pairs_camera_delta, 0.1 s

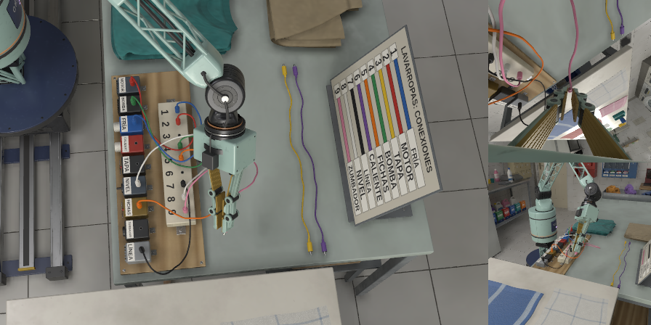R -48 136 1572, -3 86 50, 80 32 -51, 11. Base. Camera 1686, 4 -34 -94

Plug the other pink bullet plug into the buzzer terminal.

position x=-26 y=-2 z=-6 rotation rx=+7.2 ry=+6.6 rz=+4.6 grip=-11 | base forward=+0 left=+0 turn_left=+0.0
